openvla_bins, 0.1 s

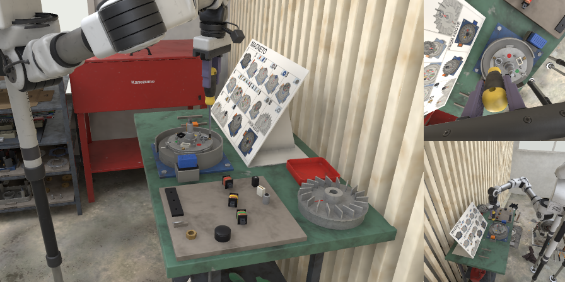R -2 -159 1056, -4 90 44, -54 35 -77, 31. Base. Camera 519, 2 -90 -43

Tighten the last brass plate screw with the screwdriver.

128 128 128 128 128 128 53 128 128 128
